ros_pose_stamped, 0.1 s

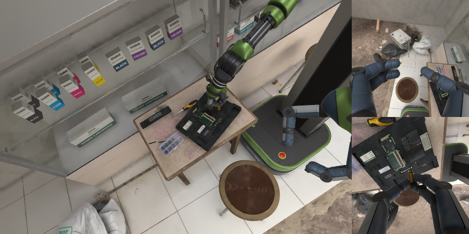R 443 -174 817, -6 0 -100, -100 4 6, 1, tips 0 -8 145, 12 13 146, -12 6 146. L 558 202 1234, 76 0 -64, 1 -100 1, 38, tips 0 28 129, 12 -27 130, -12 -27 130. Camera 734 207 1608, -10 -48 -87, -84 51 -18
right_pose: {position: {x: 0.4431, y: -0.1740, z: 0.8166}, orientation: {x: 0.692, y: -0.721, z: -0.022, w: 0.021}}
right_gripper: {position: 0.0005}
right_thumb: {thumb_x: 0.0000, thumb_y: -0.0078, thumb_z: 0.1448}
right_index: {index_x: 0.0115, index_y: 0.0135, index_z: 0.1460}
right_middle: {middle_x: -0.0115, middle_y: 0.0061, middle_z: 0.1462}
left_pose: {position: {x: 0.5575, y: 0.2017, z: 1.2344}, orientation: {x: 0.907, y: 0.004, z: 0.422, w: 0.001}}
left_gripper: {position: 0.0376}
left_thumb: {thumb_x: 0.0000, thumb_y: 0.0280, thumb_z: 0.1295}
left_index: {index_x: 0.0115, index_y: -0.0266, index_z: 0.1302}
left_middle: {middle_x: -0.0115, middle_y: -0.0266, middle_z: 0.1302}

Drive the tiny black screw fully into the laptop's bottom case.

right_pose: {position: {x: 0.4439, y: -0.1740, z: 0.8141}, orientation: {x: 0.692, y: -0.721, z: -0.022, w: 0.021}}
right_gripper: {position: 0.0000}
right_thumb: {thumb_x: 0.0000, thumb_y: 0.0006, thumb_z: 0.1414}
right_index: {index_x: 0.0115, index_y: 0.0014, index_z: 0.1410}
right_middle: {middle_x: -0.0115, middle_y: 0.0027, middle_z: 0.1449}
left_pose: {position: {x: 0.5576, y: 0.2016, z: 1.2344}, orientation: {x: 0.907, y: 0.004, z: 0.422, w: 0.001}}
left_gripper: {position: 0.0373}
left_thumb: {thumb_x: 0.0000, thumb_y: 0.0282, thumb_z: 0.1296}
left_index: {index_x: 0.0115, index_y: -0.0267, index_z: 0.1301}
left_middle: {middle_x: -0.0115, middle_y: -0.0271, middle_z: 0.1300}
